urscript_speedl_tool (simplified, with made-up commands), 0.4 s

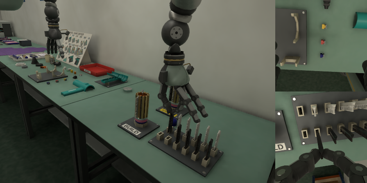R 121 265 510, 6 100 -7, 70 -9 -71, 0, tips 0 -9 145, 23 98 133, 0 8 146, -23 98 133. L -489 221 1117, 0 100 0, 71 0 -70, 126, tips 0 76 145, 23 -74 147, 0 -74 147, -23 -74 147. Base. Camera 404, 2 38 93, 100 -4 0

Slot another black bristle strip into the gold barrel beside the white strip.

right: speedl(in_tool([-0.013, -0.112, -0.222, -0.01, -0.07, 0.57]), a=5)
right: rq_move(255)
right: set_thumb([0.000, 0.000, 0.000])
right: set_index([0.000, -0.020, 0.014])
right: set_middle([0.000, 0.000, 0.000])
right: set_ring([0.000, -0.021, 0.013])
left: speedl(in_tool([-0.001, 0.000, -0.001, 0.00, 0.00, 0.00]), a=5)
left: rq_move(0)
left: set_thumb([0.000, 0.000, 0.000])
left: set_index([0.000, 0.000, 0.000])
left: set_middle([0.000, 0.000, 0.000])
left: set_ring([0.000, 0.000, 0.000])
set_base([0.000, 0.000, 0.000])
